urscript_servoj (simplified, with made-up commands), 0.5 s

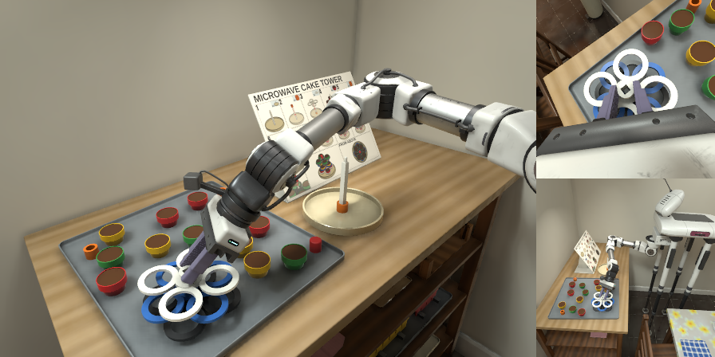R joints 15 95 -95 117 -119 52 49, 619 435 86, 28 60 -74, 91 -42 1, 27. Torso joints 633. Base. Camera 179 615 482, 69 -56 -46, -65 -76 -4
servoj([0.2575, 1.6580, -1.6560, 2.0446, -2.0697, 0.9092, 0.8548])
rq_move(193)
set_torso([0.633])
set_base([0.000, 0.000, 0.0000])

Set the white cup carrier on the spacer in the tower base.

servoj([0.3541, 1.7469, -1.5226, 2.0958, -1.8852, 0.9494, 0.7706])
rq_move(209)
set_base([0.000, 0.000, 0.0001])
